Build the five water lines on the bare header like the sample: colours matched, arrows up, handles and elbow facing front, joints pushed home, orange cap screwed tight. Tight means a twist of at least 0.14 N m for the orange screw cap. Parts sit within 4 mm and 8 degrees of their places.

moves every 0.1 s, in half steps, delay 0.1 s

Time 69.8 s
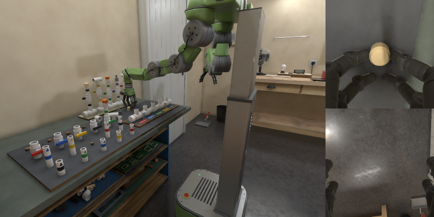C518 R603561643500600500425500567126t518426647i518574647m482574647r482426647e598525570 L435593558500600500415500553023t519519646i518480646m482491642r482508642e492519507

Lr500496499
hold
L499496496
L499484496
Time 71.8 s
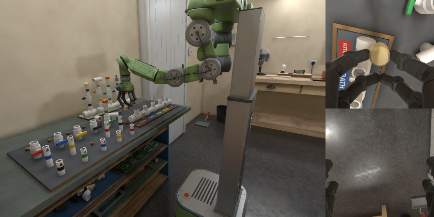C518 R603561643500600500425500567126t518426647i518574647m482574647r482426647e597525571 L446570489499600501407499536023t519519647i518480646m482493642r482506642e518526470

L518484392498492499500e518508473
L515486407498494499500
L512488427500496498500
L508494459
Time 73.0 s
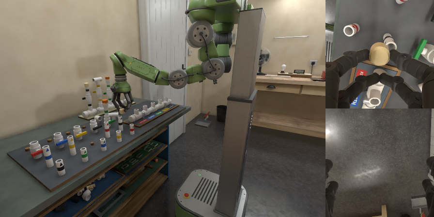C518 R603561643500600500425500567126t518426647i518574647m482574647r482426647e597525571 L444567467500600500404500530023t519519647i518480646m482493642r482506642e519527463

L483520504
L494516501
L501514498
L504514499
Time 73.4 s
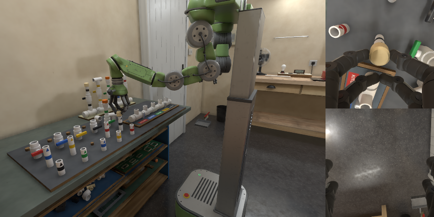C518 R603561643500600500425500567126t518426647i518574647m482574647r482426647e597525571 L441571468500600500404500529023t519519647i518480646m482493642r482506642e515529464

L502520500
L500526500
L500518498
L501506498
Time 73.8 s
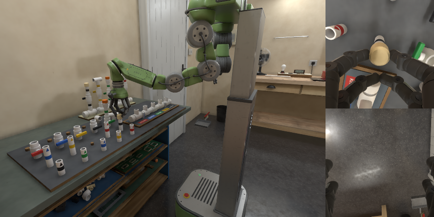C518 R603561643500600500425500567126t518426647i518574647m482574647r482426647e598525571 L441576468500600500404500530023t519519647i518480646m482493642r482506642e515531464

hold
hold
Lt500491497i500513496m500502499r500497499
Lt500497499i500504499m500501500r500499500
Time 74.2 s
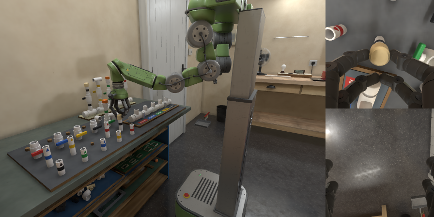C518 R603561643500600500425500567126t518426647i518574647m482574647r482426647e597525571 L441576468500600500404500530023t519519647i518480646m482493642r482506642e516532464

Lt500501500i500499500m500499500r500501500
Lt500501500i500499500m500499500r500501500
Lt500502500i500499500m500498500r500502500
Lt500502500i500498500m500497500r500503500
Lt500505500i500495500m500491501r500509501
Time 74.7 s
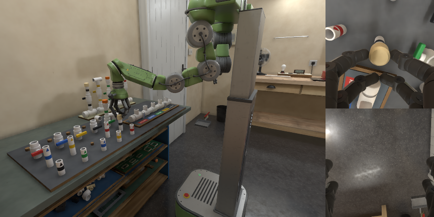C518 R603561643500600500425500567126t518426647i518574647m482574647r482426647e597525571 L441576468500600500404500530028t519521647i518478647m482492643r482508643e515532464

Li500495500m500487503r500513503
Li500498500m500488503r500512503
Li500501500m500491503r500509503
Lr500505501
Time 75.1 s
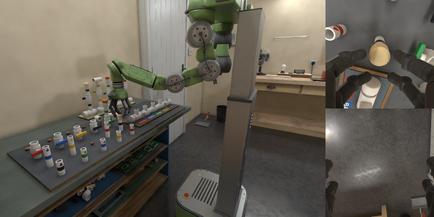C518 R603561643500600500425500567126t518426647i518574647m482574647r482426647e597525571 L441576468500600500404500529036t519526647i518473647m482479645r482521645e516532464

L502490500i500501500m500497501
L502480500r500502500
L501474498
L501476498
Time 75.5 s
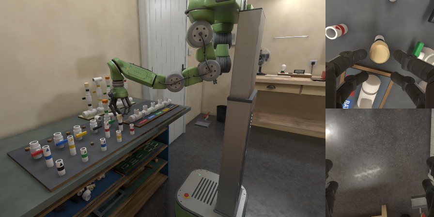C518 R603561643500600500425500567126t518426647i518574647m482574647r482426647e597525571 L441573468500600500404500529035t519526647i518475647m482475647r482525646e515531464

L502484500
L502494500
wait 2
Lt500494500i500505500m500505500r500496501
hold
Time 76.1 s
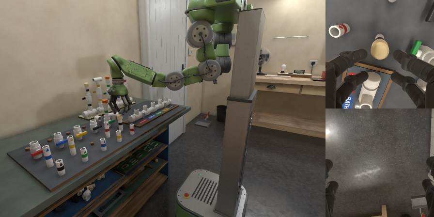C518 R603561643500600500425500567126t518426647i518574647m482574647r482426647e597525571 L441571468500600500404500529035t519526647i518475647m482475647r482525646e515529464

Lt500494500i500505500m500506500r500495500
Lt500494500i500505500m500506500r500494500
Lt500494500i500505500m500506500r500494500
Lt500494500i500505500m500506500r500494500
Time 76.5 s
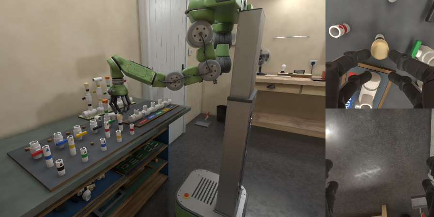C518 R603561643500600500425500567126t518426647i518574647m482574647r482426647e598525571 L441571468500600500404500529021t519518647i518480647m482482647r482520647e515529464

Lt500494500i500506500m500506500r500494500
Lt500494500i500506500m500506500r500494500
Lt500494500i500506500m500506500r500494500
Lt500494500i500506500m500506500r500494500
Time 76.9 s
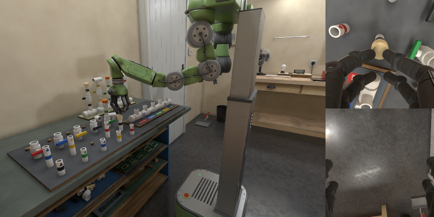C518 R603561643500600500425500567126t518426647i518574647m482574647r482426647e598525571 L441571468500600500404500529007t519510647i518487647m482489647r482513647e515529464

Li500506500m500506500r500494500
Lt500499499i500503499m500502499r500497499
L501502498t500495498i500507497m500507497r500493497
L501506498
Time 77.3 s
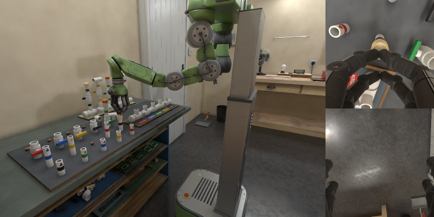C518 R603561643500600500425500567126t518426647i518574647m482574647r482426647e598525571 L441571468500600500404500529000t519506647i518492647m482494647r482508648e515529464

L501510498t500495498
L502512500
L504514499t500492496i500512495m500511495r500488495
L504518499t500488494i500518491m500517491r500482491
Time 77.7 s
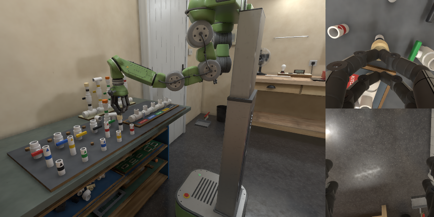C518 R604561643500600500425500567126t518426647i518574647m482574647r482426647e597525571 L441572468499600500404499530000t519504647i518492647m482495647r482507647e515530464

L504522499
L504526499m500517491
L505530497
L505534497
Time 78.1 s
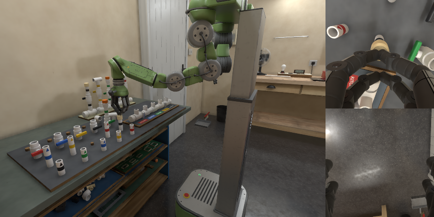C518 R604561643500600500425500567126t518426647i518574647m482574647r482426647e597525571 L441572468498600499404499529000t519503646i518493646m482495646r482506646e516530464

L505534497
Li500517493
L505534497
hold
hold
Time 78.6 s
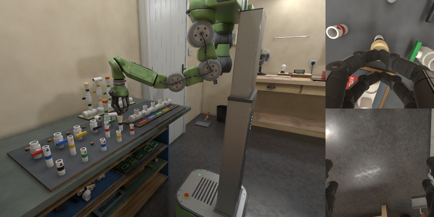C518 R604561643500600500425500567126t518426647i518574647m482574647r482426647e597525571 L441573468497600499404498530000t519503645i518493645m482495646r482506646e516531464

L503524497t500493496i500514494m500513493r500487493
L503512497t500506500i500500499m500499498r500501498
L501502498t500520501i500484501m500482500r500517500
L500492498t500524502i500478502m500477501r500522501
L500490498t500523501i500478502r500519501
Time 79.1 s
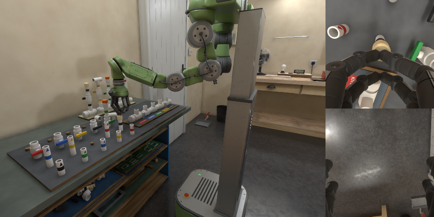C518 R603561643500600500425500567126t518426647i518574647m482574647r482426647e597525571 L441573468499600499404500530002t519509645i518491644m482491645r482510645e516530464

L501492498502500500500t500511500i500489500
Lt500502500i500496500
hold
Lt500498500
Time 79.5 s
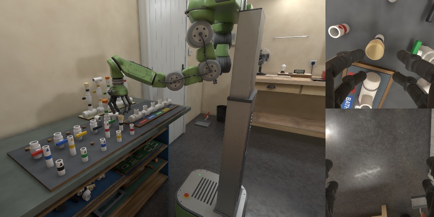C518 R603561643500600500425500567126t518426647i518574647m482574647r482426647e597525571 L441571468500600500404500530043t519531646i518471646m482472647r482528647e515529464

Li500501500
hold
hold
hold
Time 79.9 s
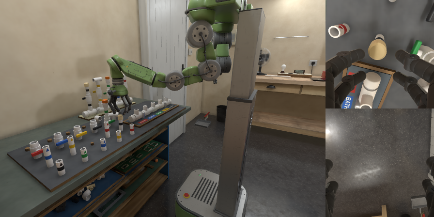C518 R603561643500600500425500567126t518426647i518574647m482574647r482426647e597525571 L441571468500600500404500530041t519529646i518471646m482472647r482529647e515529464

L501504498
L501526498
L500550498
L500562500
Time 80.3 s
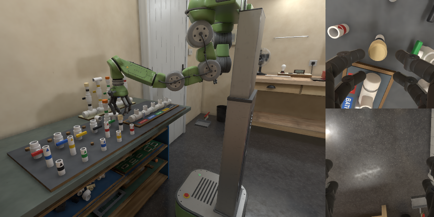C518 R603561643500600500425500567126t518426647i518574647m482574647r482426647e598525571 L441573468500600500405500530041t519529646i518472646m482472647r482529647e515530464

L501556498
L503534497
hold
L502500500
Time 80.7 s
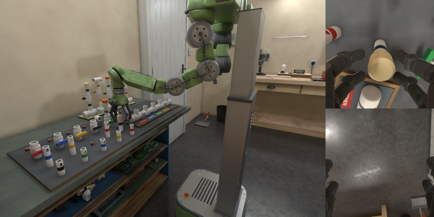C518 R603561643500600500425500567126t518426647i518574647m482574647r482426647e597525571 L441584468500600500404500530041t519529646i518472646m482472647r482529647e516536464

hold
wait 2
Lt500495500i500505500m500506500r500495500
L502496500t500489500i500511500m500512500r500489500
L502498500t500489500i500512500m500513500r500488500
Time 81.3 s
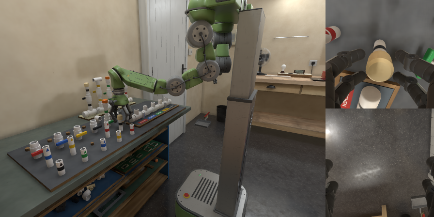C518 R603561643500600500425500567126t518426647i518574647m482574647r482426647e597525571 L441584468500600500404500530039t519527646i518473646m482473647r482528647e517536464

Lt500489500i500512500m500511499r500488500
Lt500492497i500512496m500513495r500488496
L500500500t500481491i500528486m500528485r500473486
Lt500471483i500542472m500538474r500463474
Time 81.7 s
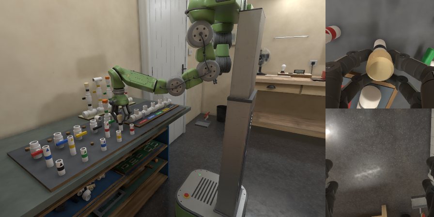C518 R603561643500600500425500567126t518426647i518574647m482574647r482426647e598525571 L441584468500600500404500530017t519516647i518483647m482488645r482513646e517536464

Lt500469481i500543470m500532476r500468476
Lt500468481i500544469m500533476r500466476
hold
hold
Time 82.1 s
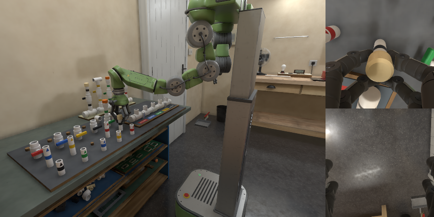C518 R603561643500600500425500567126t518426647i518574647m482574647r482426647e597525571 L441584468500600500404500530013t519514645i518485646m482497641r482506642e516536464

L502496500
L502486500
L500472498
L490454494
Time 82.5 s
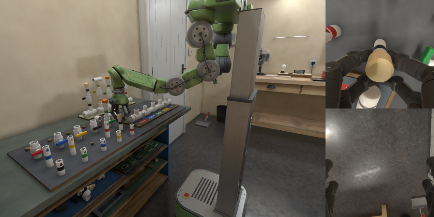C518 R603561643500600500425500567126t518426647i518574647m482574647r482426647e597525571 L441582469500600500405500530013t519514645i518485646m482497641r482506642e516535464

L477440491i500544470m500532477r500467476
L450436484
L424438478
L411444473
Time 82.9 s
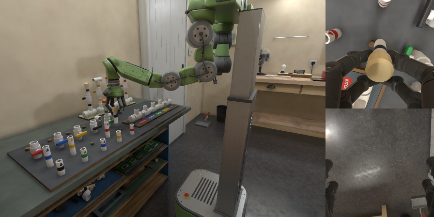C518 R604561643500600500425500567126t518426647i518574647m482574647r482426647e597525571 L434571466500600500405500530013t519514645i518485646m482497642r482506642e510529464

L413454473500500500500t499470482i500543470m500531477r500468477
L426462476
L443470479
L470482489
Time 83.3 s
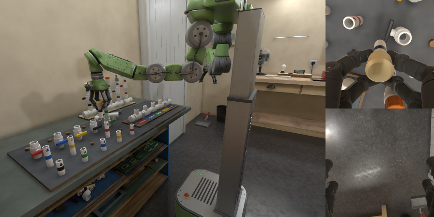C518 R603561643500600500425500567126t518426647i518574647m482574647r482426647e598525571 L418563462501600500405501530013t518514645i518485646m482497642r482506642e492519462

L491492496
hold
hold
hold
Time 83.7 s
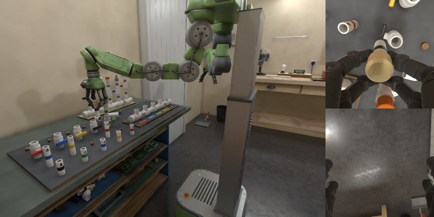C518 R603561643500600500425500567126t518426647i518574647m482574647r482426647e598525571 L414561461501600500405500530013t518514645i518485646m482497642r482506642e488516461

hold
L502500500
L502500501
hold
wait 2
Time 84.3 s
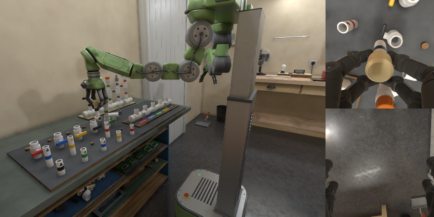C518 R603561643500600500425500567126t518426647i518574647m482574647r482426647e598525571 L414561461500600500405500530013t518514645i518485646m482497642r482506642e489517461

L481502505t501469482i499544469m500532476r500466476
L462508512500498498500
L458516513
L466522511
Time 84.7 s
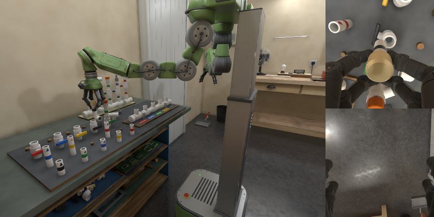C518 R603561643500600500425500567126t518426647i518574647m482574647r482426647e598525571 L409562463502600500404501529013t519514645i518485646m482497642r482506642e485515462

L483520504
L496516501
L504514499
L504514499
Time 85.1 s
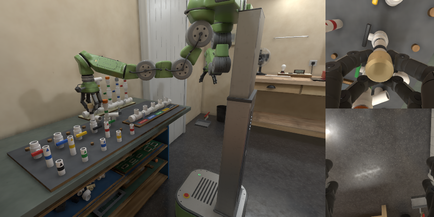C518 R603561643500600500425500567126t518426647i518574647m482574647r482426647e598525571 L405566464502600500404502529013t519514645i518485646m482497642r482506642e481516463

L501514498
L502514500
hold
L502500500
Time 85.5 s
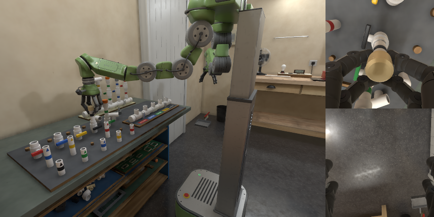C518 R603561643500600500425500567126t518426647i518574647m482574647r482426647e598525571 L405570464501600500404501529013t519514645i518485646m482497642r482506642e481517463

hold
hold
hold
hold
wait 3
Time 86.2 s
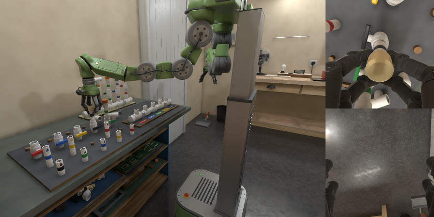C518 R603561643500600500425500567126t518426647i518574647m482574647r482426647e598525571 L405569463501600500404501529013t519514645i518485646m482497642r482506642e481518463

L501504498
L504512499i499545468r500466475
L504514499
L504514499
L504514499
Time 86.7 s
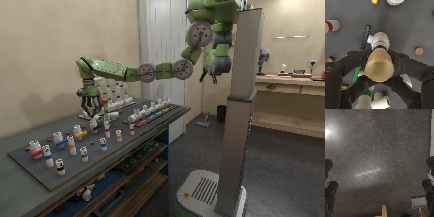C518 R603561643500600500425500567126t518426647i518574647m482574647r482426647e598525571 L405571463501600500404501529013t519514645i518485646m482497642r482506642e481519463

L506518500500498498500
L506524500
L506528499
Li499544469
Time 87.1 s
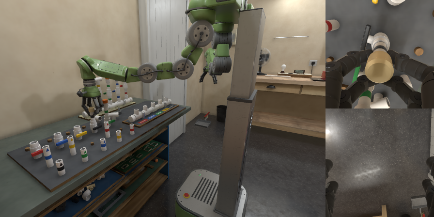C518 R604561643500600500425500567126t518426647i518574647m482574647r482426647e597525571 L406572464500600499404501528013t519514645i518485645m482497642r482506642e481519463

hold
hold
L503510497t500483492i500525488m500518489r500481489
L501498498t500499500i500501500m500501500r500499500
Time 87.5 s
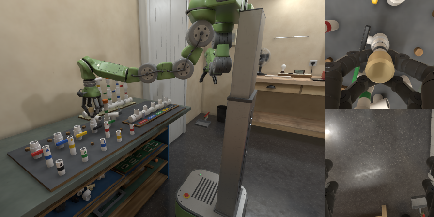C518 R604561643500600500425500567126t518426647i518574647m482574647r482426647e597525571 L405572464500600498404500528013t519515645i518485645m482496642r482506642e481520463

L500496498t500501500i500499500m500499500r500501500
Lt500501500m500499500r500501500
Lt500502500i500500499m500499500r500501500
Lt500502500i500499500m500498500r500502500
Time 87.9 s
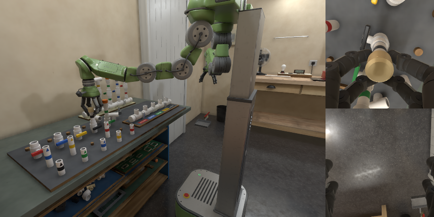C518 R603561643500600500425500567126t518426647i518574647m482574647r482426647e597525571 L405572463502600499404502528018t519517645i518483646m482494643r482508643e481518463

Lt500510500i500491500m500486502r500513501
L502502500t500514501i500487501m500480503r500518503
L502520500500500502500t500510501i500490501m500482503r500516503
L502536500501500504500t500503501m500488502r500510502
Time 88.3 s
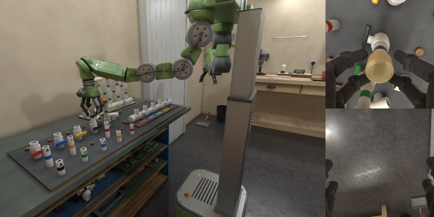C518 R603561643500600500425500567126t518426647i518574647m482574647r482426647e598525571 L405572463502600500404502528039t519529646i518473646m482479645r482522645e481518463

L504530499r500505500e508526500
Lr500503500e504514499
Lm500498500
hold
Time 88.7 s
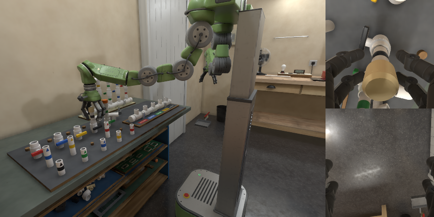C518 R603561643500600501425500567126t518426647i518574647m482574647r482426647e598525571 L405577463500600500404500528043t519529647i518471646m482471646r482529646e482523463

Lt500497500i500502500m500502500r500498500
L500500502t500491500i500508500m500509500r500492500
L500500502500498500500t500488500i500512500m500511500r500489500
Lt500488500i500512500m500511500r500489500
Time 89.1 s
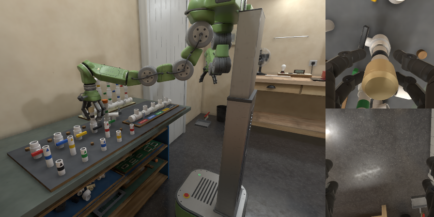C518 R603561643500600500425500567126t518426647i518574647m482574647r482426647e598525571 L405577464500600500404500528037t519526647i518473646m482473646r482527646e482523463

L502500500t500494500i500511500m500511500r500489500
Lt500495500i500505500m500505500r500496500
Lt500500499i500499499m500505500r500496500
Lt500495498i500506498m500503499r500497499
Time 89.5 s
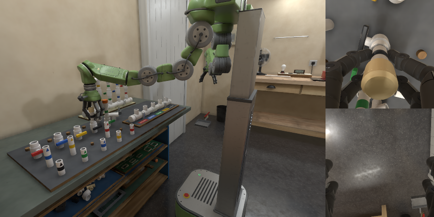C518 R603561643500600500425500567126t518426647i518574647m482574647r482426647e598525571 L405577464500600500404500527017t519516647i518483647m482486646r482515646e482522463

Lt500492497i500512496m500507497r500492497
Lt500489496i500516494m500510495r500489495
hold
Lr500496498
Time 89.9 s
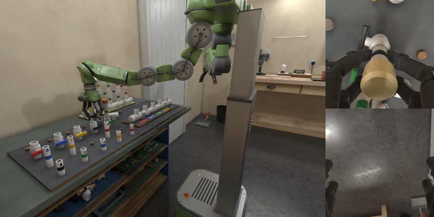C518 R603561643500600500425500567126t518426647i518574647m482574647r482426647e598525571 L405577464500600500404500527016t519515647i518483647m482493643r482506643e482522463

L502496500
L502484500
L502470500
L502448500
L502430500
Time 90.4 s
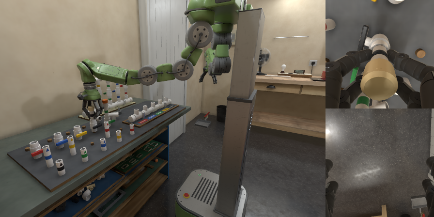C518 R603561643500600500425500567126t518426647i518574647m482574647r482426647e598525571 L405575464500600500404500527016t519515647i518483646m482493643r482506643e482521463

L502410500
L502402500
L502410500
L502428500
